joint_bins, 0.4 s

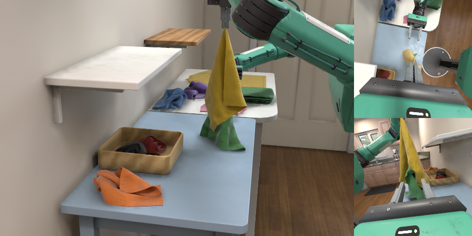R joints 79 65 -92 113 2 42 76, 513 -133 994, 0 100 0, 100 0 -1, 45. L joints 117 28 -80 95 123 -88 -14, 507 13 1200, 1 -37 -93, -100 -1 -1, 2. Torso joints 536. Base. Camera 376 1408 1328, 19 -93 -31, -98 -21 1

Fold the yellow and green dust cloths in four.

128 128 128 128 128 128 128 104 128 129 128 129 128 128 128 13 128 128 128 128
